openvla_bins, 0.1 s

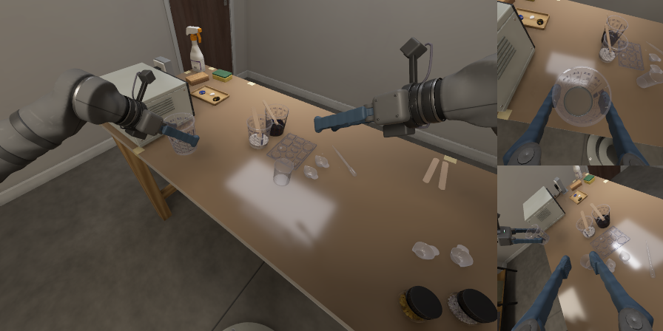R 178 -93 468, -53 1 85, 84 -13 52, 40. L -193 -91 616, 40 13 91, 80 44 -42, 81. Camera 1427, 0 -69 -73

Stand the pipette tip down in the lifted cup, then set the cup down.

155 142 149 127 144 127 82 128 128 128 128 128 128 160
